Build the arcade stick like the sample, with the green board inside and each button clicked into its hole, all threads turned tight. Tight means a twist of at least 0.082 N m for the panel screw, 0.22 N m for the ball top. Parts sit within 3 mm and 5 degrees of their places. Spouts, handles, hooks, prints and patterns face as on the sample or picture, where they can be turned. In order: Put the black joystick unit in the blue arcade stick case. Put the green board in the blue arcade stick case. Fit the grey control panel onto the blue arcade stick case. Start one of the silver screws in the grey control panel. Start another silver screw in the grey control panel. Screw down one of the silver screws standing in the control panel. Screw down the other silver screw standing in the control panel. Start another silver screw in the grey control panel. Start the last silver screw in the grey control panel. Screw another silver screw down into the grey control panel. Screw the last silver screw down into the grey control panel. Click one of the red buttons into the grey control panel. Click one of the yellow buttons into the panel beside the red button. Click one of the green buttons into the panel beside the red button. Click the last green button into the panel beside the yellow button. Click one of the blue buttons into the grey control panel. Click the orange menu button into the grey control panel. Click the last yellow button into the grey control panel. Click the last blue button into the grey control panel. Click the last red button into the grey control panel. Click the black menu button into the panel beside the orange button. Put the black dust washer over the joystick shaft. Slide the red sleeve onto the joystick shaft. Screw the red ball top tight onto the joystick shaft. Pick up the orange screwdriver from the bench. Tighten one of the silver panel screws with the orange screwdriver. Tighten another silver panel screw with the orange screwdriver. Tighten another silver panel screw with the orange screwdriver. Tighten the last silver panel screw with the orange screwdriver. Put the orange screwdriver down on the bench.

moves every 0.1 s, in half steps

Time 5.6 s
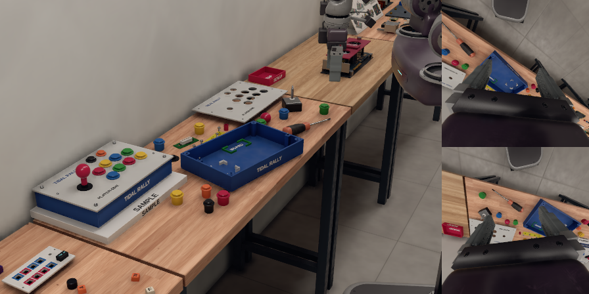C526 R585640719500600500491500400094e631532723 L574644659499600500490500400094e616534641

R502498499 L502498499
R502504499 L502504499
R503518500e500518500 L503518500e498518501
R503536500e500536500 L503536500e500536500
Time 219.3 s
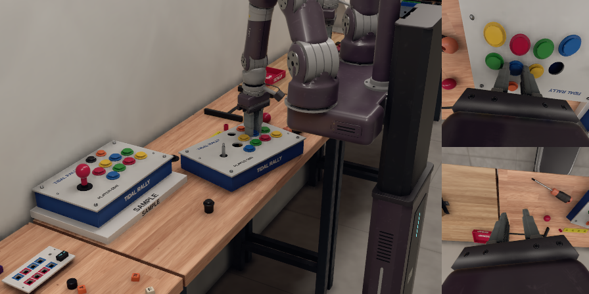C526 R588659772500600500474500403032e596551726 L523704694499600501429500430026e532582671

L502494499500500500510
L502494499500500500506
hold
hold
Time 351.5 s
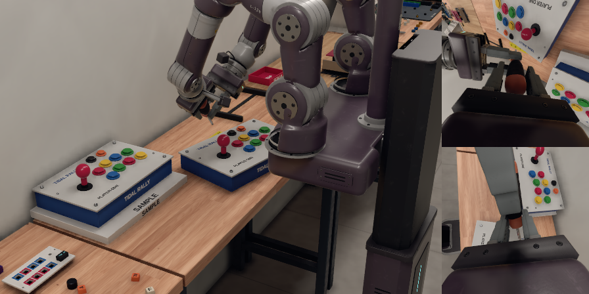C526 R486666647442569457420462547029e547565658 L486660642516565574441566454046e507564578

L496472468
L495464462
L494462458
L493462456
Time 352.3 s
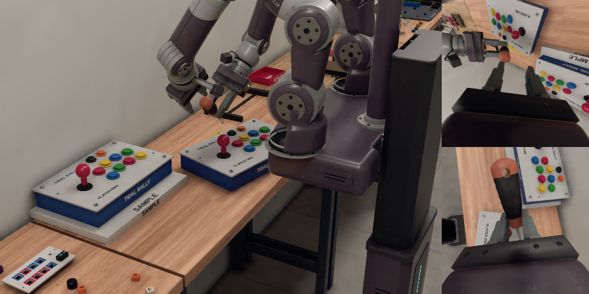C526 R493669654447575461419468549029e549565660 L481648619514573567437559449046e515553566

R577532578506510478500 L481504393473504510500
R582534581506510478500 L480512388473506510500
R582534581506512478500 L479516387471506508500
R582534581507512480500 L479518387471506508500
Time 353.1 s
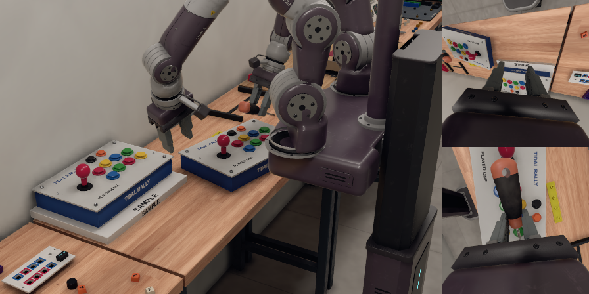C526 R526684689466591476422487561029e558568681 L472654571507594534427528437046e516550556

R583536583510512480500 L478518385470506510500
R580536583510512480500 L478518385470506507500
R580534583510512480500 L478516385470506507500
R580532583510512480500 L478516385470506507500
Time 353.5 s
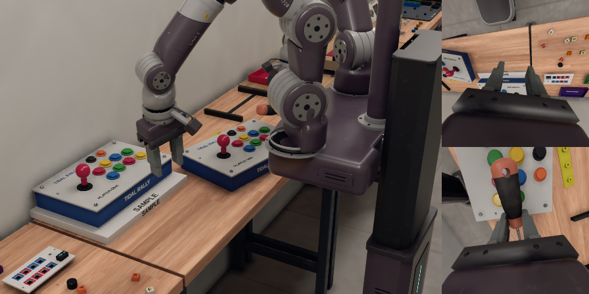C526 R542692707478596484426494567029e564572692 L468658548503599515424512437046e513551551

R583534583513514481500 L482514397470506507500
R582536581513514481500 L484510417475506506500
R579540581513514481500 L491506447481504504500
R577548578513514483500 L497502475
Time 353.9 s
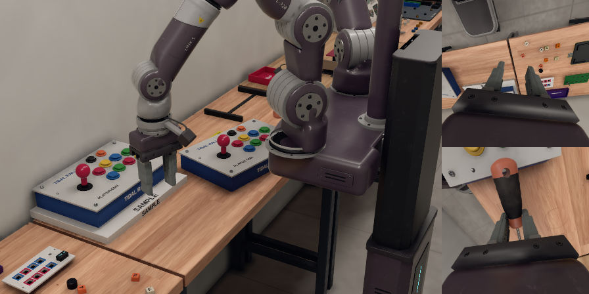C526 R559700724490599494432498574029e570579701 L465660533500600501421501438046e511552548

R563552563513512483500
R542550541511510485500
R522536523509508489500 L500500497
R508518507
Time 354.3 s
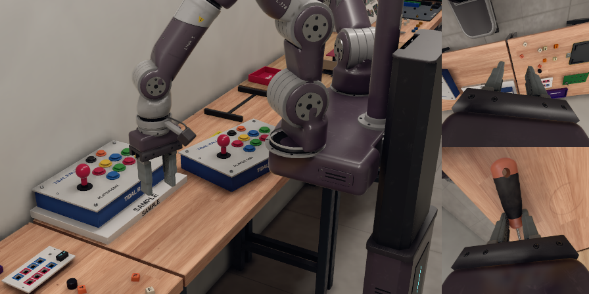C526 R567710733498600500437499578029e573588708 L465660533500600500421500438046e511553548

hold
R502496499
hold
hold
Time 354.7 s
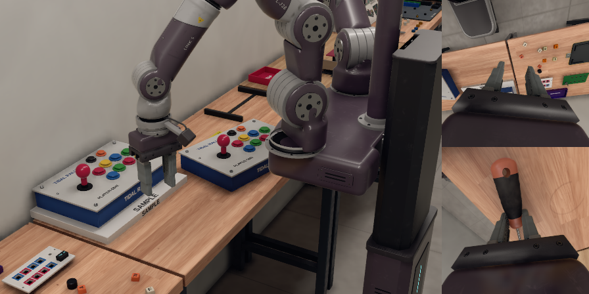C526 R567710733499600501437499578029e573589708 L465660533500600500421500438046e511553548

hold
R502506496
R505516494499500498500
R505524494
R502526496
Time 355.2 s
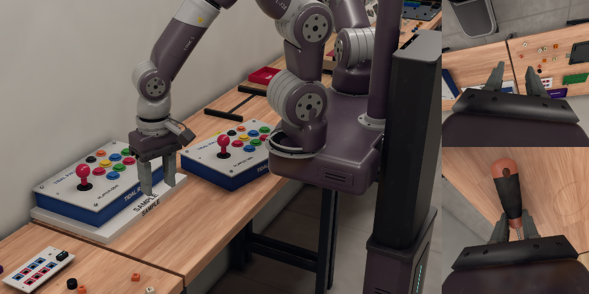C526 R567713732499600500437500578029e573592709 L465660533500600500421500438046e511553548

R502520499
R502512499
R500506497
R500504497
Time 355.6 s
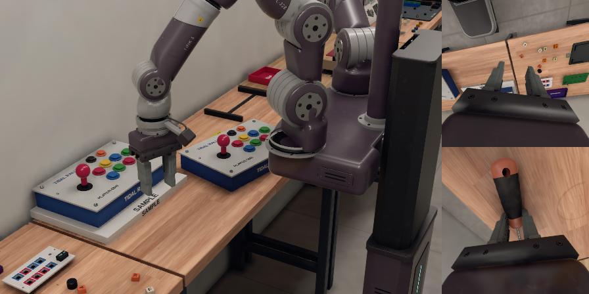C526 R567717732499600500437500578029e572595710 L465660533500600499421500438046e511553548

hold
hold
hold
R502500499500500500517
hold
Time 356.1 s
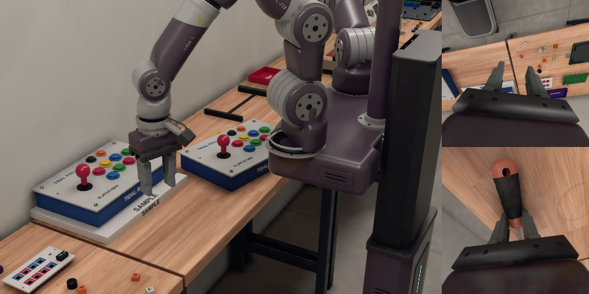C526 R567717732499600500437499578031e572595710 L465660533500600500421500438046e511553548

hold
hold
R500490497
R500476497
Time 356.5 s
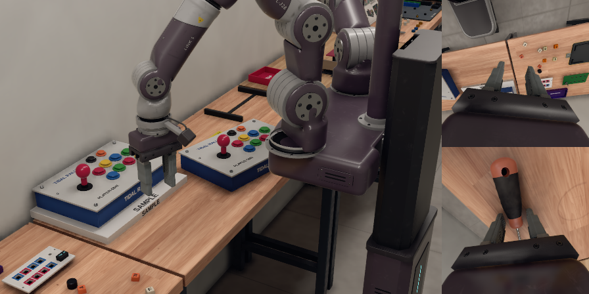C526 R567717732499600500437499578046e572595710 L465660533500600499421500438046e511553548

R502462499
R500452500
R504442502
R511432505
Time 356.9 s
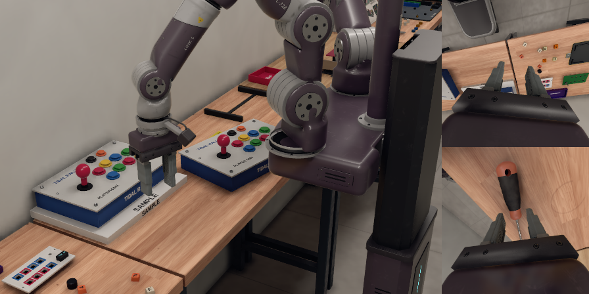C526 R567707732499600501437499578046e573587707 L465660533500600499421500438046e511553548

R527430513
R546434523
R556448526
R553468526
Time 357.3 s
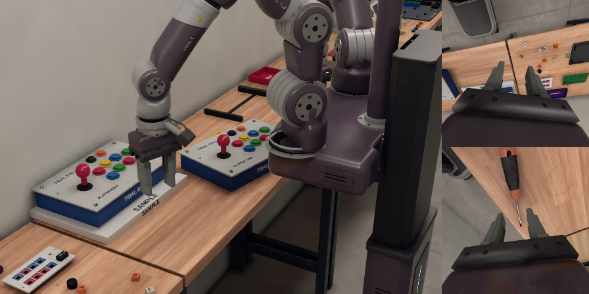C526 R576694736499600501437499578046e580577703 L465660533500600500421500438046e511553548

R536484518
R516494508
hold
hold
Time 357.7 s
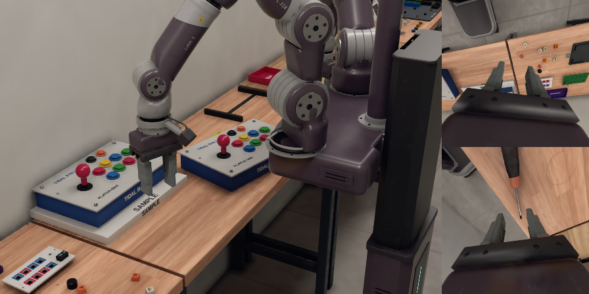C526 R580692739499600500437500578046e583577703 L465660533500600499421500438046e511553548

R500498497
hold
hold
hold
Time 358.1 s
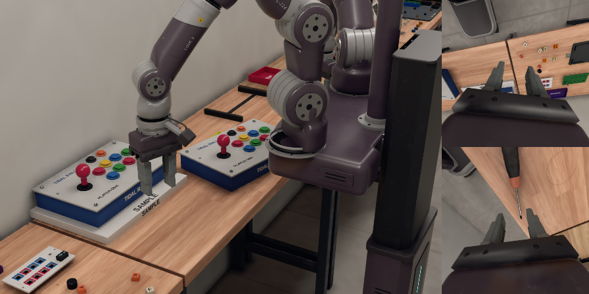C526 R580692739500600500437500578046e583577703 L465660533500600500421500438046e511553548

hold
hold
hold
hold
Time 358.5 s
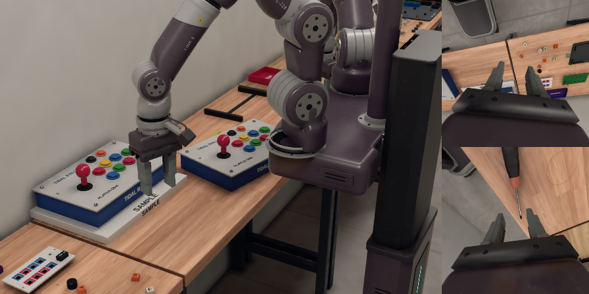C526 R580692739500600500437500578046e583577703 L465660533500600500421500438046e511553548

done
